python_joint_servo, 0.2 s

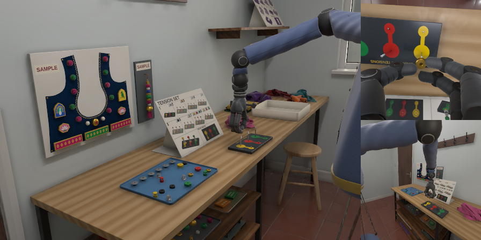R joints 106 56 -124 101 -68 5 41, 736 -463 91, 0 0 -100, -4 100 0, 7, tips 0 -18 159, 15 17 161, -15 6 159. Torso joints 730. Camera 3 915 581, 61 -75 -26, -78 -62 -4
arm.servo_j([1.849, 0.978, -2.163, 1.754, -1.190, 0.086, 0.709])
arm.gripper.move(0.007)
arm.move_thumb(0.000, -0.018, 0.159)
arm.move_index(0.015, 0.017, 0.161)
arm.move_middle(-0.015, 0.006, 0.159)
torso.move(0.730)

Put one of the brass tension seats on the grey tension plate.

arm.servo_j([1.843, 0.972, -2.165, 1.758, -1.191, 0.075, 0.717])
arm.gripper.move(0.000)
arm.move_thumb(0.000, -0.015, 0.157)
arm.move_index(0.015, 0.013, 0.159)
